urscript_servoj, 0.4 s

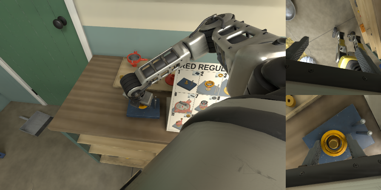R joints 75 53 -111 117 -130 83 -39, 370 -279 851, 16 -34 -93, -91 -42 0, 58. L joints -3 124 36 118 -45 98 -137, 292 278 1247, 0 0 -100, 0 -100 0, 110. Torso joints 474. Base. Head -41 51. Camera 98 -50 1342, 48 -41 -77, -65 -76 0
servoj([1.3025, 0.9190, -1.9308, 2.0358, -2.2696, 1.4400, -0.6887]) # right
rq_move(121) # right
servoj([-0.0558, 2.1672, 0.6328, 2.0543, -0.7832, 1.7032, -2.3874]) # left
rq_move(0) # left
set_torso([0.474])
set_base([0.000, 0.000, 0.0000])
set_head([-0.7075, 0.8864])

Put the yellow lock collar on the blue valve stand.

servoj([1.2804, 0.9074, -1.9380, 2.0121, -2.2894, 1.4208, -0.6829]) # right
rq_move(143) # right
set_base([0.000, 0.000, -0.0003])
